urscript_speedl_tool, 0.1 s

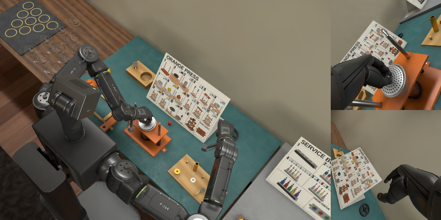R 284 1246 671, 6 91 42, 13 -42 90, 19, tips 12 18 104, 13 61 105, 5 36 62, -8 33 56, -18 33 50. L -25 1461 821, 9 99 10, -90 12 -41, 3, tips 12 -31 105, 20 -46 105, 4 -48 105, -9 -36 47, -18 -35 42. Base. Camera 1622, 4 85 52, 100 -5 0

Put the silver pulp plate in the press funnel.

speedl(in_tool([0.000, 0.000, 0.000, 0.00, 0.00, 0.00]), a=5) # right
rq_move(196) # right
set_thumb([0.000, 0.000, 0.000]) # right
set_index([0.000, 0.000, 0.000]) # right
set_middle([0.000, 0.000, 0.000]) # right
set_ring([0.000, 0.000, 0.000]) # right
set_little([0.000, 0.000, 0.000]) # right
speedl(in_tool([0.004, 0.009, 0.015, -0.13, 0.00, 0.01]), a=5) # left
rq_move(255) # left
set_thumb([0.000, 0.000, 0.000]) # left
set_index([0.000, 0.000, 0.000]) # left
set_middle([0.000, 0.000, 0.000]) # left
set_ring([0.000, 0.000, 0.000]) # left
set_little([0.000, 0.000, 0.000]) # left
set_base([0.000, 0.000, 0.00])
